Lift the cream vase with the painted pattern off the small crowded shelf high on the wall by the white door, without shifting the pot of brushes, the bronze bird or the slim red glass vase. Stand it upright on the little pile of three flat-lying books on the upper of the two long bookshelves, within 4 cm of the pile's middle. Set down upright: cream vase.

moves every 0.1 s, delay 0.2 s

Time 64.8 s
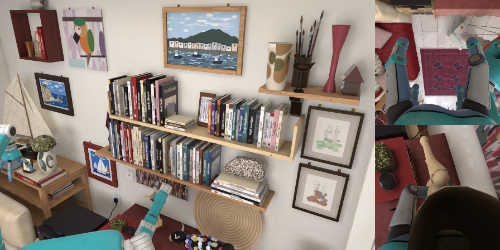C521 R453790639467582547594533508020t500485620i514500622m500519622r481500620e449767548 L295674547499600500597501525126t500573623i573500623m500427623r427500623e300657484

R502514495495497497500
R501511495496497497500
R501507496497498498500
R501504497497499499500
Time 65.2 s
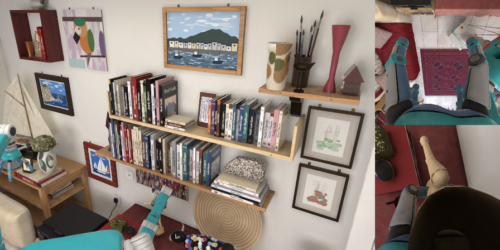C521 R454799637469587538595529511020t500485620i514500622m500519622r481500620e452766548 L295674547499600500597501525126t500573623i573500623m500427623r427500623e300657484

R501501499
R500499499
hold
hold
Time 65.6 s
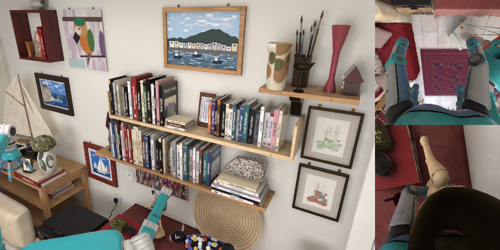C521 R455802636470589534595528511020t500485620i514500622m500519622r481500620e453766549 L295674547499600500597501525126t500573623i573500623m500427623r427500623e300657484

hold
hold
R501498500
hold
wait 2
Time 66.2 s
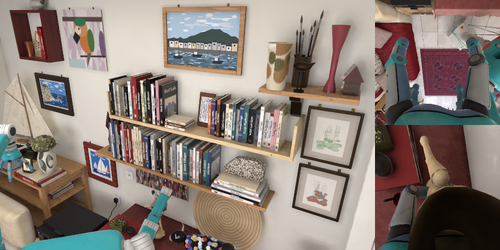C521 R455802636470589534595528511020t500485620i514500622m500519622r481500620e453766549 L295674547499600500597501525126t500573623i573500623m500427623r427500623e300657484

R501500500
R502502500
R502504500
R502504499
R501504499
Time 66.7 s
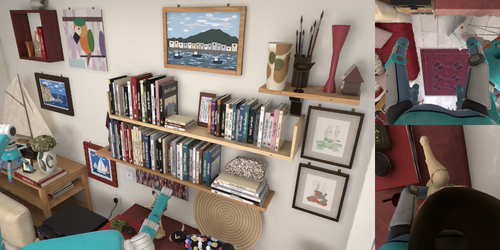C521 R455803637470589534595528511020t500485620i514500622m500519622r481500620e453765549 L295674547499600500597501525126t500573623i573500623m500427623r427500623e300657484

R501504499
R500503499
R500502499
R500501499
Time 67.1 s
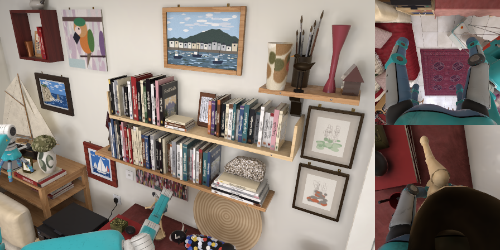C521 R456806637470589534595528511020t500485620i514500622m500519622r481500620e454766549 L295674547499600500597501525126t500573623i573500623m500427623r427500623e300657484

hold
R501501499
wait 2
R500500499t500520486i467500470m500463470r536500473
R500499499t500498499i491500492m500486492r512500494
Rt500470505i527500503m500523503r476500504
Rt500462504i541500501m500537501r462500503
